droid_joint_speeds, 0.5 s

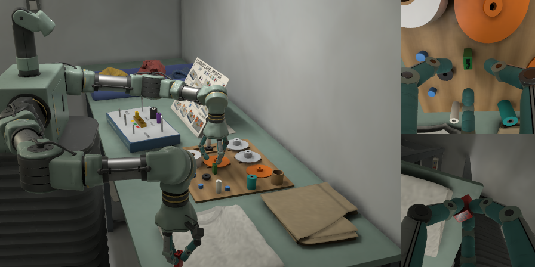R joints 108 72 -109 77 -119 108 -31, 461 -570 168, 0 0 -100, -100 1 0, 10, tips 0 -15 146, 9 5 146, -12 7 147. L joints 80 15 -79 57 -139 112 46, 631 120 81, 0 0 -100, 75 66 0, 48, tips 0 32 147, 28 -16 147, -28 -16 147. Torso joints 368. Base. Camera 440 -1469 866, 8 92 -40, 100 -8 0

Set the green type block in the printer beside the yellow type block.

[0.00, 0.00, 0.00, 0.00, 0.00, 0.00, 0.00, 1.00, 0.000, 0.000, 0.000, 0.000, 0.000, 0.000, 0.000, 0.000, 0.000, -0.07, -0.02, 0.01, -0.04, -0.02, -0.08, 0.04, 0.76, 0.000, -0.014, -0.001, -0.013, 0.007, 0.000, 0.014, 0.008, 0.000, 0.000, 0.000, 0.000, 0.000]
